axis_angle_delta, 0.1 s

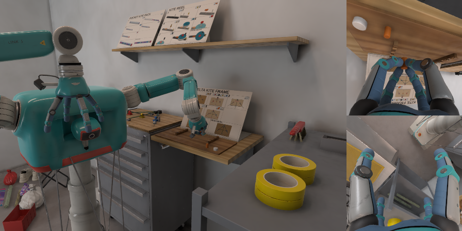R 394 -143 270, 0 0 -100, 0 100 0, 126, tips 0 -73 123, 72 0 123, 0 72 123, -72 0 123. L 343 492 88, -21 65 -73, -45 -73 -51, 10, tips 0 11 123, 12 0 123, 0 -12 123, -12 0 123. Base. Camera 990 -370 431, -68 69 -24, 71 70 0

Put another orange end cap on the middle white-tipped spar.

right position: 0.0 0.0 0.0; thumb: 0.0 0.0 0.0; middle: 0.0 0.0 0.0
left position: 0.3 -0.8 1.0; rotation: 0.22 -0.75 0.62 13.7; gripper: 0.0; thumb: 0.0 -0.3 -0.2; index: -0.6 0.0 -0.3; middle: 0.0 0.7 -0.4; ring: 0.7 0.0 -0.3
base: 0.0 0.0 0.0
